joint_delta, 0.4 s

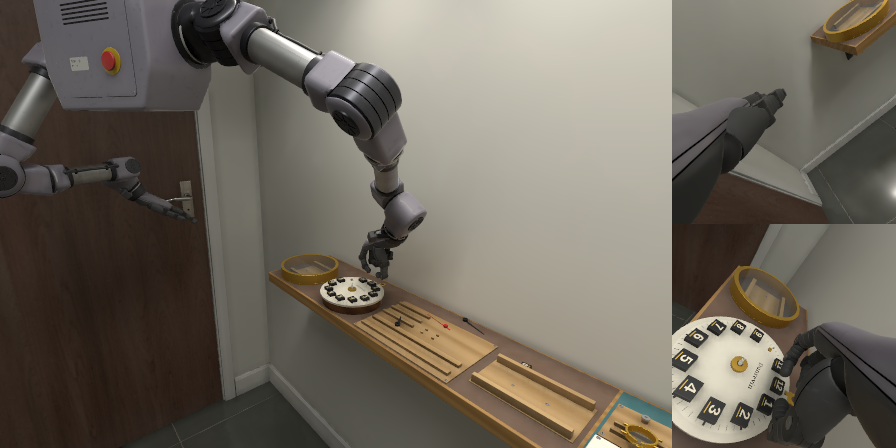R joints -40 63 99 103 -30 -73, 252 -475 66, 2 1 -100, 69 72 2, 13, tips 15 27 108, 23 67 110, 5 43 74, -11 41 66, -27 37 59. L joints -40 10 131 27 -58 -33, 241 239 108, 0 0 -100, -82 57 0, 29, tips 56 -104 75, 30 -143 96, 5 -153 102, -20 -145 97, -44 -123 85. Torso joints 660. Base. Camera -623 -716 466, 89 36 -28, 37 -93 0

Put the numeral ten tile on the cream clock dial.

R530546458614332276501t500500500i500500500m500500500r500500499l500500500 L500499500500500499499t500500500i500500500m500500500r500500500l500500500
